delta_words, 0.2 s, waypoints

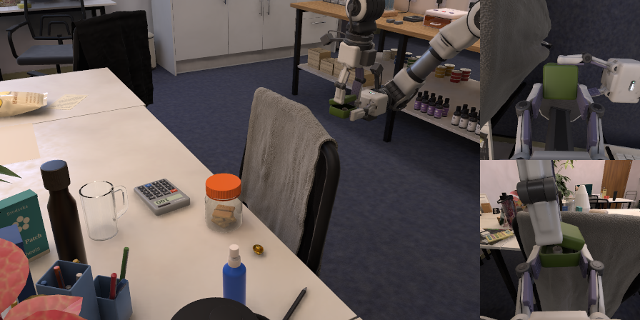R 271 422 1102, -78 0 -62, -62 0 78, 51. L 272 375 1090, -5 100 6, 78 0 63, 51. Camera 617, 0 46 89, 100 0 0

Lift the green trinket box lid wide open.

R right 0 tipaway 0 close 11 L left 1 away 1 close 4
